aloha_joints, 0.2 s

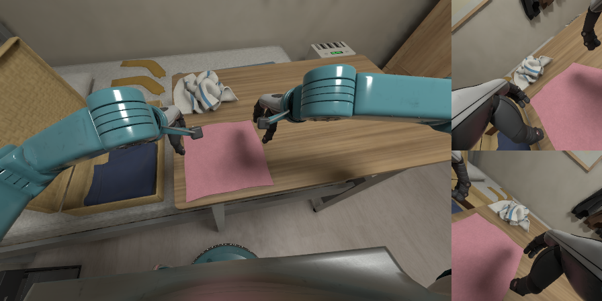R joints 90 48 -82 135 47 -85 83, 468 -130 366, -1 9 -100, 100 7 0, 58, tips 15 10 124, 21 83 125, 4 83 126. L joints 69 30 -63 135 34 -111 83, 451 88 366, 0 -9 -100, -100 -7 0, 58, tips 15 -10 124, 21 -83 125, 4 -83 126. Torso joints 204. Base. Head -5 58. Camera 182 -6 726, 53 -5 -85, -9 -100 0
[1.210, 0.524, -1.091, 2.350, 0.595, -1.933, 1.451, 0.60, 0.015, -0.010, 0.124, 0.021, -0.083, 0.125, 0.004, -0.083, 0.126, 1.566, 0.836, -1.423, 2.350, 0.818, -1.484, 1.453, 0.60, 0.015, 0.010, 0.124, 0.021, 0.083, 0.125, 0.004, 0.083, 0.126, 0.204, 0.000, 0.000, 0.000, -0.088, 1.012]

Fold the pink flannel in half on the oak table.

[1.220, 0.522, -1.126, 2.338, 0.585, -1.912, 1.470, 0.60, 0.015, -0.011, 0.124, 0.021, -0.083, 0.125, 0.004, -0.083, 0.125, 1.553, 0.825, -1.433, 2.340, 0.797, -1.479, 1.458, 0.60, 0.015, 0.010, 0.124, 0.021, 0.083, 0.125, 0.004, 0.084, 0.126, 0.204, 0.000, 0.000, 0.000, -0.090, 1.012]
